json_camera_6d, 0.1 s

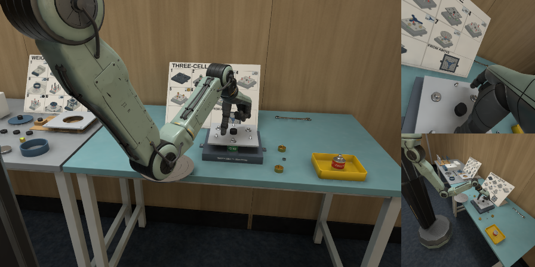R 128 -35 1106, 2 87 48, 64 -39 67, 83, tips 20 -13 147, 20 125 148, 8 53 90, -13 48 80. Base. Camera 1405, 0 -90 -44
{"arm": {"position": [0.128, -0.035, 1.106], "rotation": [-0.772, -0.292, 0.565, 0.635, -0.387, 0.668], "gripper": 0.083, "thumb": [0.020, -0.013, 0.147], "index": [0.020, 0.125, 0.148], "middle": [0.008, 0.053, 0.090], "ring": [-0.013, 0.048, 0.080]}, "base": [0.000, 0.000, 0.000]}

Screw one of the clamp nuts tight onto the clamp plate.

{"arm": {"position": [0.119, -0.034, 1.105], "rotation": [-0.772, -0.292, 0.565, 0.635, -0.387, 0.668], "gripper": 0.076, "thumb": [0.020, -0.005, 0.148], "index": [0.020, 0.115, 0.150], "middle": [0.008, 0.052, 0.090], "ring": [-0.013, 0.048, 0.079]}, "base": [0.000, 0.000, 0.000]}
